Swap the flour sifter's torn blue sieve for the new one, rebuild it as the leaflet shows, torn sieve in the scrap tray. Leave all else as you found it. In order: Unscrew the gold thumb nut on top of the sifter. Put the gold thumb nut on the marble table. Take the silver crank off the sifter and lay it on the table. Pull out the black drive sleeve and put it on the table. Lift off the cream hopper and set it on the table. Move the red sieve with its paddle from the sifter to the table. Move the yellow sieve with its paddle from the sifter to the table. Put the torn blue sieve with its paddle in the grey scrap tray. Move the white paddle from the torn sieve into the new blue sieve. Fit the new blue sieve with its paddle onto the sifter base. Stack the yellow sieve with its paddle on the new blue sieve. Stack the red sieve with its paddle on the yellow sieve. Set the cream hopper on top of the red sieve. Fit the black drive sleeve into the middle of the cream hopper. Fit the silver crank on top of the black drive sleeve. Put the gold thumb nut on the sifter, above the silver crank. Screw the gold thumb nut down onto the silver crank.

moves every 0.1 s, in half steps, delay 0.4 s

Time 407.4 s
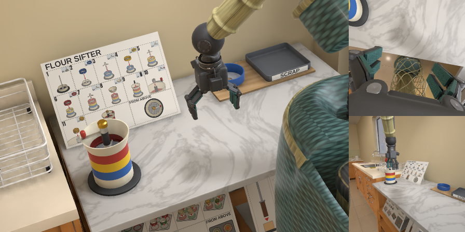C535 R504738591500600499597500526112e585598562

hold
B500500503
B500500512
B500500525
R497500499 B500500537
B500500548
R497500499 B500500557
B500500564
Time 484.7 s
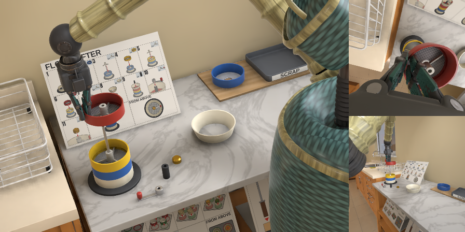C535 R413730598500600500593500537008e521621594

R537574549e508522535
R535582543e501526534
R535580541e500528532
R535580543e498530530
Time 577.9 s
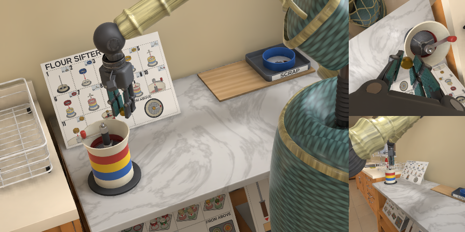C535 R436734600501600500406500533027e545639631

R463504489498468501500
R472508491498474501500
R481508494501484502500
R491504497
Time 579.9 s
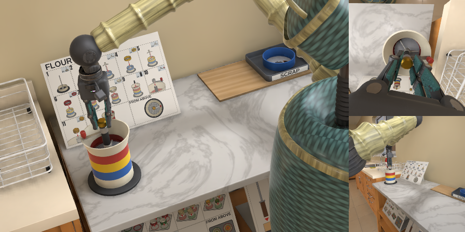C535 R422740597500600500400500492027e531648630

R499498498500596500500
R500498500500604500500e496462468
R500498500501606502500
R500498500502606499500e494458462
R500498500502606499500
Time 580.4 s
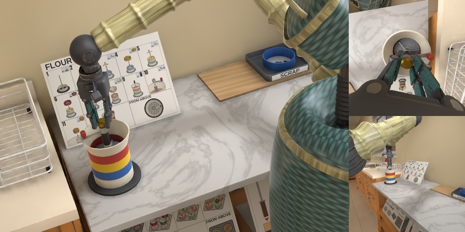C535 R422740597500600500403500525027e531644626

R500498500502606499500e491458454
R502498499500606500500
R502498499500606500500
R502498499502606499500e484458440
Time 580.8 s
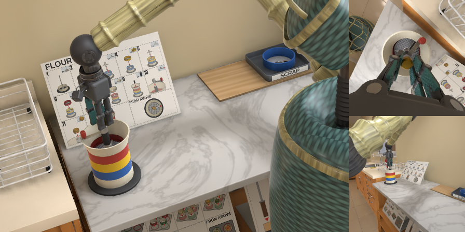C535 R422740597500600500451500587027e529635618

R502498499502606499500
R500498500502606499500e483462436
R500496500502606499500
R500496500502604499500
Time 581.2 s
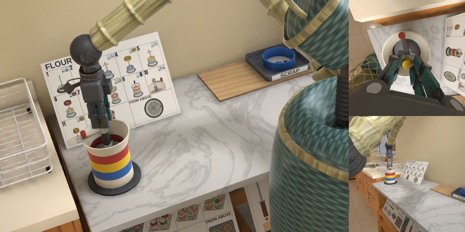C535 R421740597500600499530501595027e527626607

R500496500502606499500e478470423
R500496500503604501500
R501496502503606501500
R501496502502606499500e476482422
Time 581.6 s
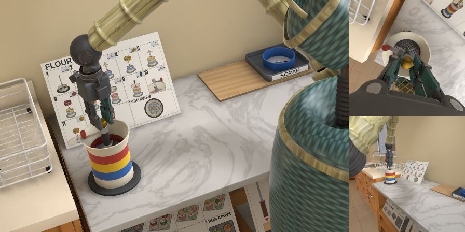C535 R422741597500600499590500544027e522618592

R501496502503606501500
R501496502503604501500
R501496502503604501500e473496418
R501494502503602501500
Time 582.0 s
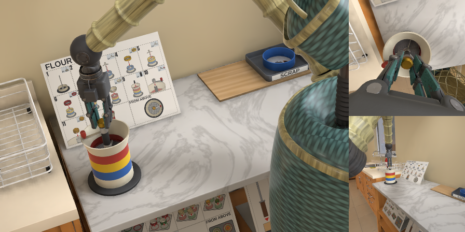C535 R422741597500600499594500465027e517614575

R499494503501594502500e480502441
R499496503502580499513e489502466
R499496503502546499500
R501496502
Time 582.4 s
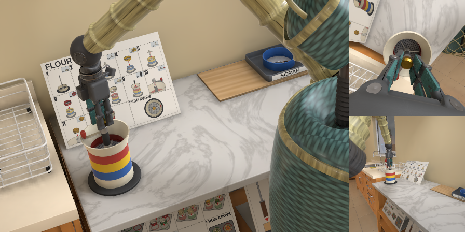C535 R422741596500600499540500408027e511613558

R502500499500502500500
R502500499500490500500
R500502500500450500500
R499502498500414500500e524496566
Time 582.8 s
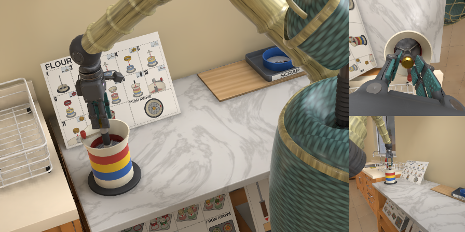C535 R421740597500600500494500400040e510613554

R500500500499400498500
R501500502499396498500e529504581
R499500498500396500500
R501500497500398500500e527512580
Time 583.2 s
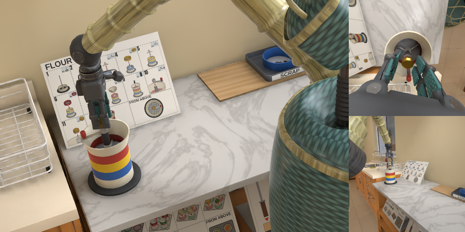C535 R422740597500600500518500402040e512613561

R501500497499396498500
R500500500499396498500
R500500500500398500500e524524576
R499500498500398500500
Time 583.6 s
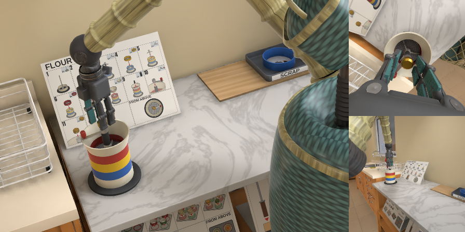C535 R422740597500600500583500444040e518614578

R500500500499398498500
R499502498499398498500e517536568
R499500498499396498500
R500500500500396500500e517540562
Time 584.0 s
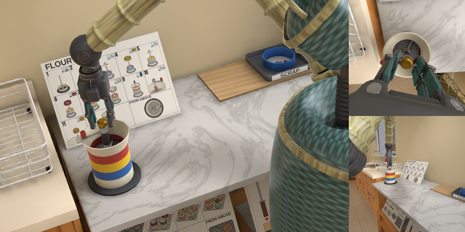C535 R422740597500600500598500520040e523619594

R499500498500398500500
R501500497499398498500e512542555
R499500498499398498500
R500502500500398500500
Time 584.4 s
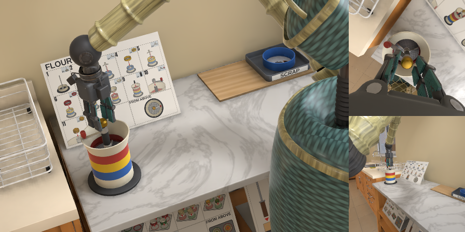C535 R422740597500600500554500584040e527627608

R499500498500396500500e510544543
R499500498499396498500
R499502498499396498500
R499500498498396501500e506540536
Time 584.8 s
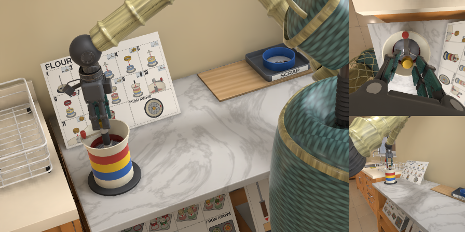C535 R422740597500600500479500598040e529636619

R501500497500398500500
R500500500500398500500e504542530
R499500498500396500500
R499502498499396498500e501538523
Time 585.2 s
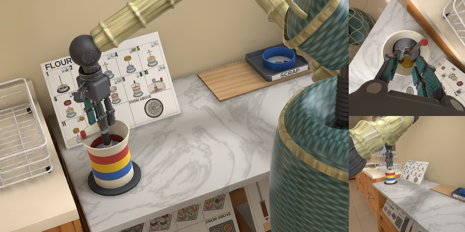C535 R422740597500600500415500553040e531645627

R499500498499398498500
R499500498500406500500e502532518
R499500498500444500500
R502500499500484500500
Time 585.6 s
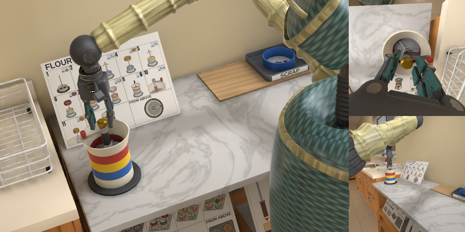C535 R422740597500600500403500477040e532653633

hold
R499500498500500500483
hold
R500500500
